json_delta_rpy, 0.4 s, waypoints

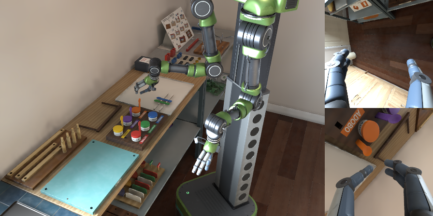R 375 -421 166, 57 -36 -74, 81 13 57, 25, tips 0 -22 145, 12 20 146, -12 21 146. L 385 358 178, 50 24 -83, -69 -46 -55, 126, tips 0 75 145, 12 -74 147, -12 -74 147. Base. Camera 1052 1326 1305, -36 -75 -56, -90 43 0

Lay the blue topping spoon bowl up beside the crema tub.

{"right": {"position": {"x": -52.7, "y": -43.1, "z": 5.6}, "rotation": {"roll": 15.3, "pitch": -6.3, "yaw": -39.1}, "grip": 0.21, "thumb": {"thumb_x": 0.0, "thumb_y": 0.6, "thumb_z": -0.1}, "index": {"index_x": 0.0, "index_y": -0.7, "index_z": 0.3}, "middle": {"middle_x": 0.0, "middle_y": 0.2, "middle_z": 0.1}}, "left": {"position": {"x": -0.3, "y": -0.5, "z": 0.3}, "rotation": {"roll": 0.1, "pitch": 0.0, "yaw": 0.0}}, "base": {"forward": -0.3, "left": 0.6, "turn_left": 0.0}}
